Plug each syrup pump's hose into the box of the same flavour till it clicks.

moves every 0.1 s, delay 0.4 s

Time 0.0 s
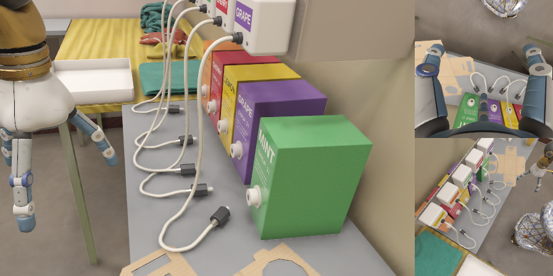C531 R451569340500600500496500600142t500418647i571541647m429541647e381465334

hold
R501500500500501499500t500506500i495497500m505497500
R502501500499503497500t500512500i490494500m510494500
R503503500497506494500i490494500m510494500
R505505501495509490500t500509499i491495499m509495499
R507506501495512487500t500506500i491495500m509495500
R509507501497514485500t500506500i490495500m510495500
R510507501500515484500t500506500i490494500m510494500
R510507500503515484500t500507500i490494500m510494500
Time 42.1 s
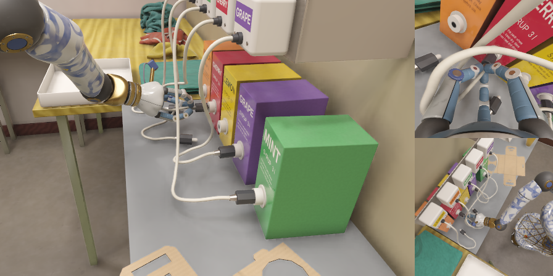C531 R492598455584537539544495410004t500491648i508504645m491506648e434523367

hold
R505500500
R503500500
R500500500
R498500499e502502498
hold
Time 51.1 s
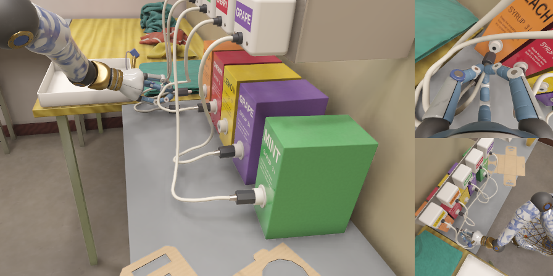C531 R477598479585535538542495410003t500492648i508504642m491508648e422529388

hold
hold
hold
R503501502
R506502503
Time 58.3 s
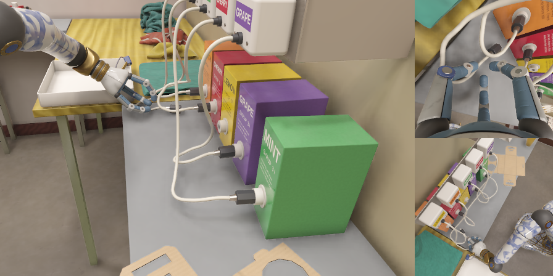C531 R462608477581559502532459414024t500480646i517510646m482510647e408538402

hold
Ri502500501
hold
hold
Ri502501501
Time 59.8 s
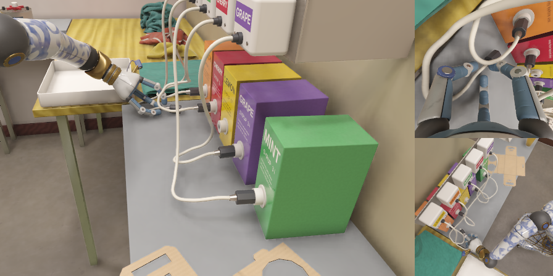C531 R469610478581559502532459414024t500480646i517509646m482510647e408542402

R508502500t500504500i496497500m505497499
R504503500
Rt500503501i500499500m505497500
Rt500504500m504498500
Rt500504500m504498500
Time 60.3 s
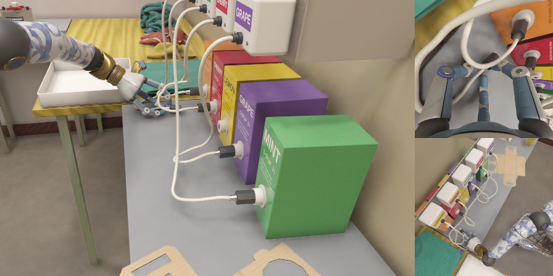C531 R472611478581559502532459414025t500480646i518511647m482510647e408544402

Rt500505500i499499499m505497500
Rt500504500
Rt500505500m504497500
Rt500506499m505497499
Rt500506499m506496499
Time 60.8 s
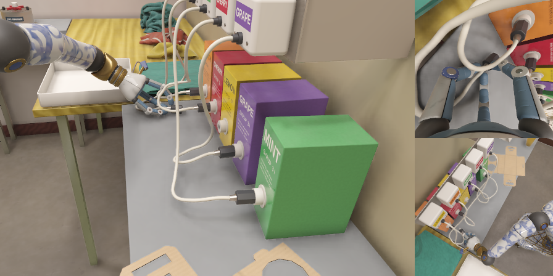C531 R473611478581559502532459414017t500486646i519512648m488507647e408545402

R498500499t500507499m502498499
R493499497t500505498i495496498m506495497
R486496494t500509495i490493496m511492494
R480492491
R479491491
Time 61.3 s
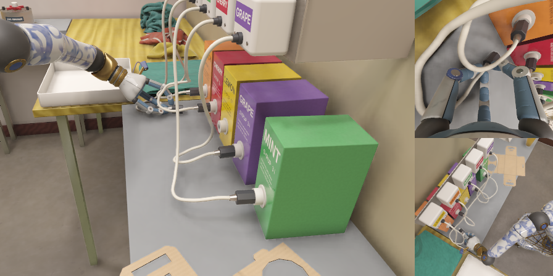C531 R473611478581559502532459414013t500489648i519512647m491506648e408545402

R484493493t500510495i496498498m511492493
R491495496
R496498498i498499499m512491493
Rt500508496i500500501m510492494
hold
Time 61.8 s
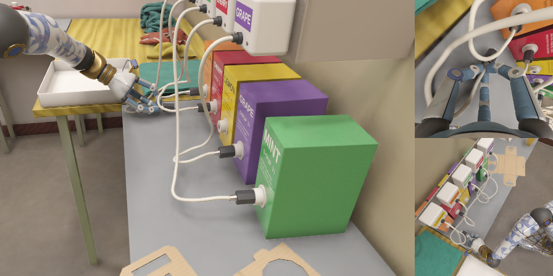C531 R465609475581559503532460414005t500490648i511506644m492506648e410537400

Rt500509496
hold
Ri500500499
hold
hold
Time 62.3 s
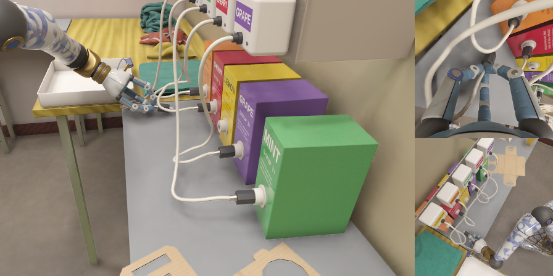C531 R463608474581559502532459414004t500490647i509505644m492507648e411534399

hold
Rm511491494
R499499499
R495499494
R490498487500499499500
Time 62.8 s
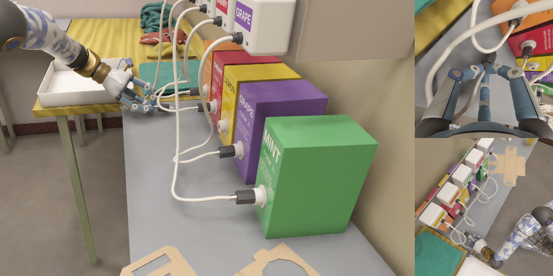C531 R463608474581559502532459414004t500491648i509505643m492507648e410534399

R485496476501499497500i499500500
R485495466501498496500t500510495i499499500m512491493e513474482
R493494457500498497500t500511495i497498499m513490492
R503493452500498497500t500513494i496497498m515489491
R510493451500499496500t500514493i494497497m517488489
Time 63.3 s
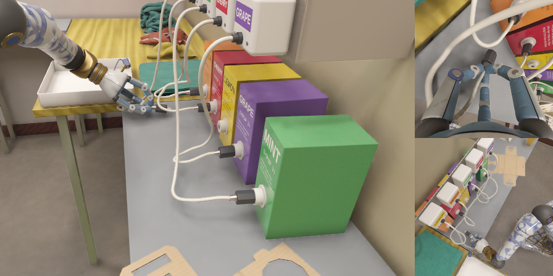C531 R460607471581558503532459415004t500490648i509505643m492507648e412531398

R516492452500499496500
R522491456500498497500t500510495i499499500m512490493
R529491460500498496500t500509496i501500501m511491494
R535491466500499496500e513489472
R539492473500499497500i499500500
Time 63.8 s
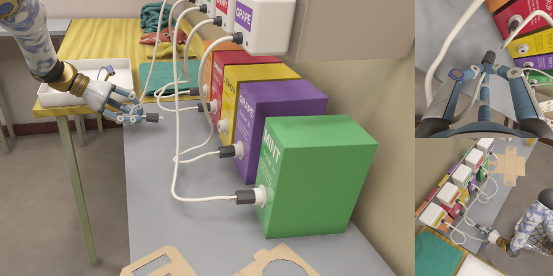C531 R458604448585552508533458415004t500491648i508505643m492507648e419516385

R538494481500499497500t500510495i499499499m512491493
R535496489500499498500
R533499497
R528501501t500511495i497498499m513489492
R521501502t500513494i496498498m515488491
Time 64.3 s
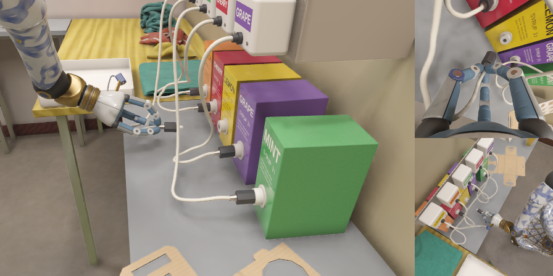C531 R475599428588546511533456416004t500491648i509505644m492507649e425507370

R513500501t500514493i494497497m517488490
R506500500t500511495i498499499m513490493
R501500500t500510495i499500499m512490493
hold
Ri499499500
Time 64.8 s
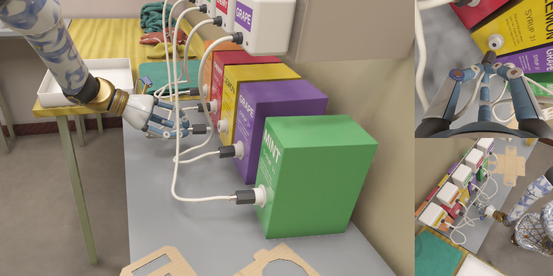C531 R491599426589545512533456417004t500491648i509505644m492507649e429509366

Ri498499500
hold
R501500501
R503499504i499499499
R505499506
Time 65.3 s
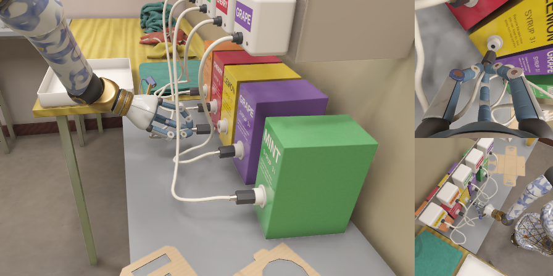C531 R493599426589545512533456417004t500491648i509505643m492507649e429509365

R507499505
R508500503
R508500501
R507500500
R508500500
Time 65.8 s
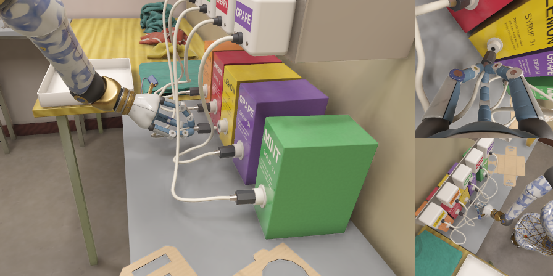C531 R494599427589545512533456417004t500491649i509505644m492507649e429510366

R509500501501500499500
R509500501
R510500501
R512500501
R512500501
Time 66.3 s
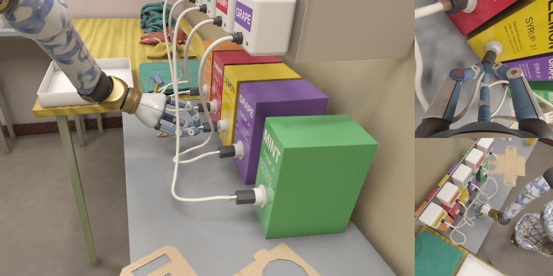C531 R497599428589545512533456417004t500491648i509505644m492507649e430512366

hold
Ri499499500
hold
hold
R505500500
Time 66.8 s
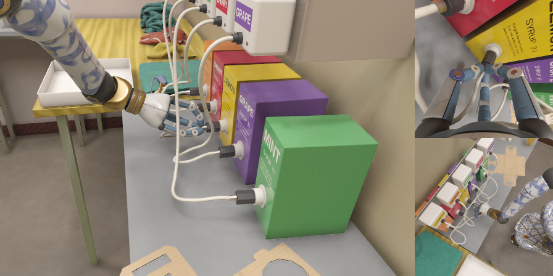C531 R499599429589544512533456417004t500491648i509505643m492507649e430512366

R502500499
R500500499
R498500499
R498500499
Rt500511495i497499499m513490493
Rt500512494i496498498m514489492
Rt500511495i498499499m512490493
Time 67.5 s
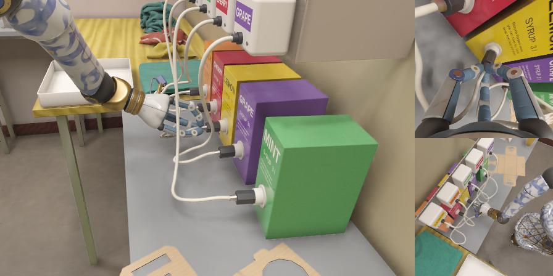C531 R499599428589544512533456416004t500491648i509505644m492507649e430512366

hold
R500500500t500505496i501501500m507493495
Rt500496498i505503502m498499497
R500499500t500490498i508505503m491502498
R500499500t500490498m490503498
Rm490504499
R500499500t500497500m495502500
R498494499
